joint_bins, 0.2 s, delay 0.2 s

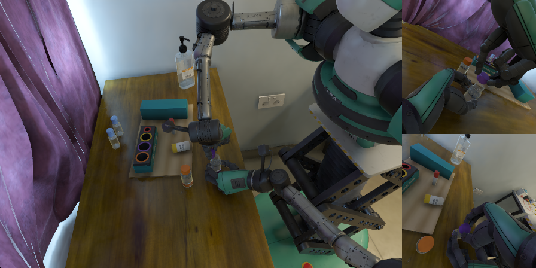R joints 103 20 -112 95 102 -106 -165, 405 -106 866, 1 -2 -100, -51 -86 1, 20, tips 15 26 124, 24 62 126, 6 61 125, -10 43 56, -22 42 51. L joints 43 38 -89 114 145 40 -23, 396 -95 799, 15 -89 -42, -98 -17 1, 27, tips 15 -23 124, 23 -65 125, 6 -65 125, -10 -43 56, -22 -42 51. Torso joints 239. Base. Camera 548 428 1508, -15 -68 -72, -96 27 -6

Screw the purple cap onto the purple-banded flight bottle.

128 128 128 128 128 128 128 14 128 128 128 128 128 128 128 128 128 128 128 128 128 128 128 128 128 128 128 128 128 128 32 128 128 128 128 128 128 128 128 128 128 128 128 128 128 128 128 128 128 128
